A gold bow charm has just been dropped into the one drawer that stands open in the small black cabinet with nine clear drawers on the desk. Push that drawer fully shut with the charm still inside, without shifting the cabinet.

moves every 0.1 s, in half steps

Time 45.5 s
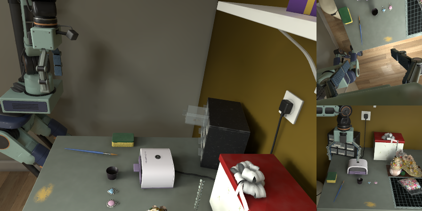C527 R421585435500600500512500401138e376516510

R500500500500500500460
R507502504500500498460
R517506508499502498460
R529512515499502496460
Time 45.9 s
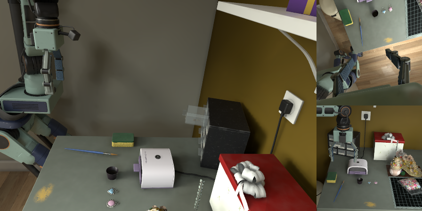C527 R423586436501600499511499401105e376516511

R542518522499504494460
R555522528498504491460
R566524534498506489460
R577528539499506485460
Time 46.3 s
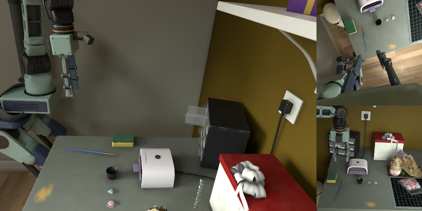C527 R434590442507600499508498400054e377516513

R584532543499506485460
R590534544498508483460
R594536545498508483500
R594534545498508483500
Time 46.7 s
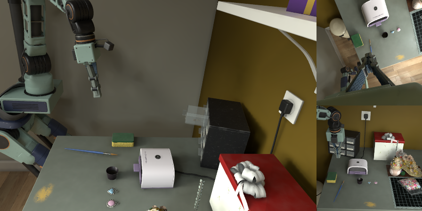C527 R456599453519598496501496400000e379516515

R594536545498508483500
R593534543498508483500
R593534541498506483500
R595536541498506483500
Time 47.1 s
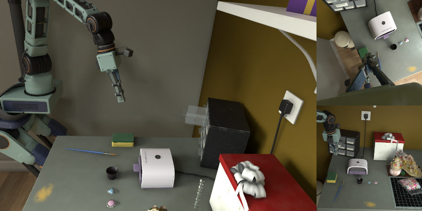C527 R476606462530595494495495400000e384517515

R595536541498508483500
R597536542498508483500
R597536540498508483500
R595534533497508485500
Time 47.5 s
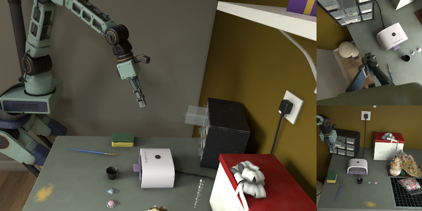C527 R495613470539591491489494401000e393520514

R597534532497508485500
R594532527498506483500
R585528522497506485500
R574524516497506487500
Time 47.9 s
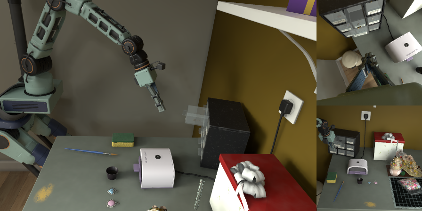C527 R515620476548587487483495402000e405526514

R564520509496504489500
R549514501498504491500
R537510499498504493500
R521504497499502496500
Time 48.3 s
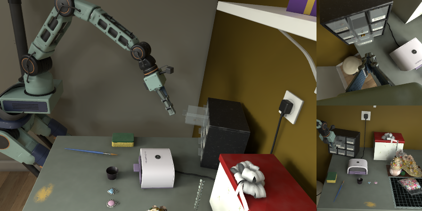C527 R527624478553583484480494402000e413531514

R509500498
hold
hold
R502500500
R513500499
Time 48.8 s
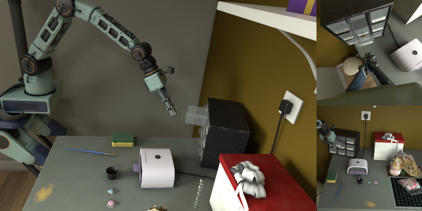C527 R528624477553583484480495402000e414531514

R525500498500498500500
R536500496
R545500494
R557500493
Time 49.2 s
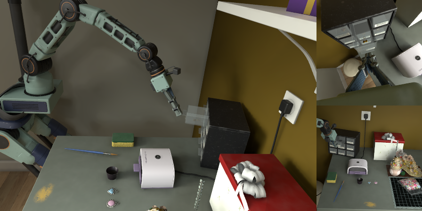C527 R535624476553583485480495402000e419536513

R566500491
R570500492499498498500
R564500491
R553500492
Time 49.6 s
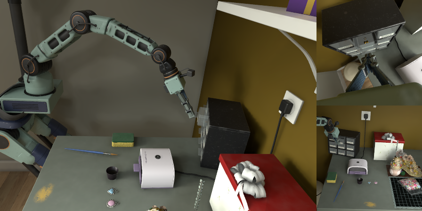C527 R549624474554583485481494402000e430547511

R538500495
R525500498
R517500498
R511500498
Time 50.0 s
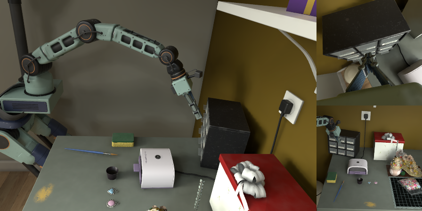C527 R555624473554583485481494402000e435555510

R506500499
hold
R500500500
hold
hold
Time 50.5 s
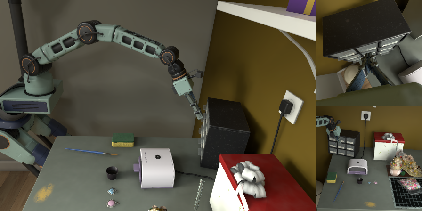C527 R556624473554583485481494402000e435555510

R487500501
R470496503500500500540
R453486505500500500540
R443480507500500500540
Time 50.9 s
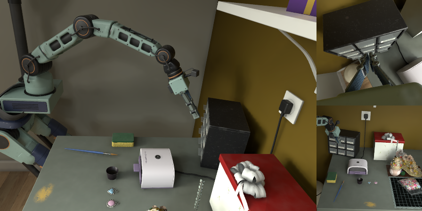C527 R552623474554583485481494402005e430548511

R442470509502500500540
R447460508501500502540
R453452507500500502540
R459452507500500502540
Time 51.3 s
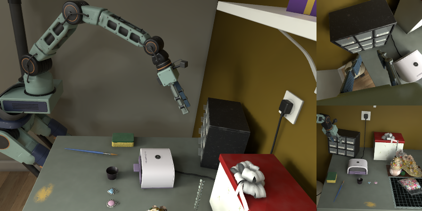C527 R539615476555582485481494402066e420536513

R470458505501500502540
R481468502502500500540
R491484502500500500540
R498496501500500500529
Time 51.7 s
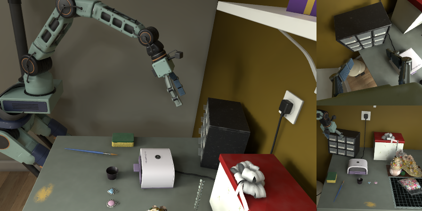C527 R534608477554582485481494402123e414532514

hold
hold
hold
hold
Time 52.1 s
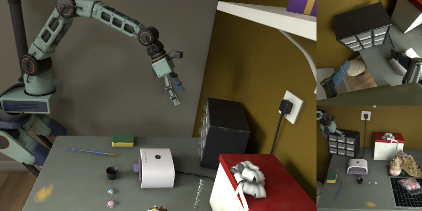C527 R534608477554583485481495402138e414532514

hold
hold
hold
hold
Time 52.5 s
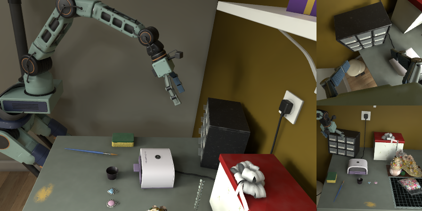C527 R534608477554583485481495402138e414532514

hold
hold
hold
hold
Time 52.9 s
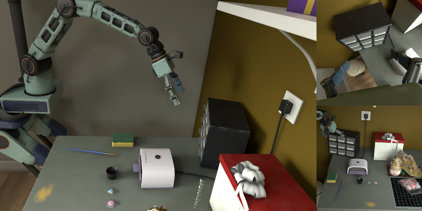C527 R534608477554583485481495402138e414532514

done
